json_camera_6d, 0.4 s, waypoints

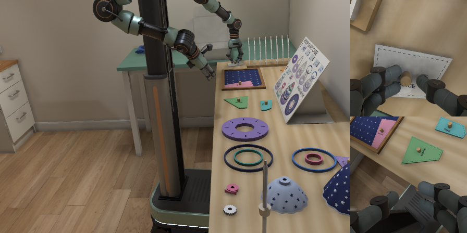R 142 -190 1506, 46 43 78, 51 59 -63, 23, tips 0 -21 146, 12 19 147, -12 19 147. L 389 -366 2228, 9 90 43, -95 22 -24, 18, tips 0 18 145, 12 -17 147, -12 -17 146. Base. Camera 1469, -10 -90 -43
{"right": {"position": [0.142, -0.190, 1.506], "rotation": [0.730, -0.681, -0.049, 0.508, 0.590, -0.627], "gripper": 0.023, "thumb": [0.000, -0.021, 0.146], "index": [0.012, 0.019, 0.147], "middle": [-0.012, 0.019, 0.147]}, "left": {"position": [0.389, -0.366, 2.228], "rotation": [0.312, 0.381, -0.870, -0.946, 0.215, -0.244], "gripper": 0.018, "thumb": [0.000, 0.018, 0.145], "index": [0.012, -0.017, 0.147], "middle": [-0.012, -0.017, 0.146]}, "base": [0.000, 0.000, 0.000]}

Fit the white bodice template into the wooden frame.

{"right": {"position": [0.141, -0.190, 1.506], "rotation": [0.730, -0.681, -0.049, 0.509, 0.591, -0.627], "gripper": 0.023, "thumb": [0.000, -0.021, 0.146], "index": [0.012, 0.020, 0.147], "middle": [-0.012, 0.020, 0.147]}, "left": {"position": [0.388, -0.361, 2.229], "rotation": [0.310, 0.386, -0.869, -0.946, 0.215, -0.242], "gripper": 0.004, "thumb": [0.000, 0.011, 0.145], "index": [0.012, -0.008, 0.147], "middle": [-0.012, -0.010, 0.147]}, "base": [0.000, 0.000, 0.000]}
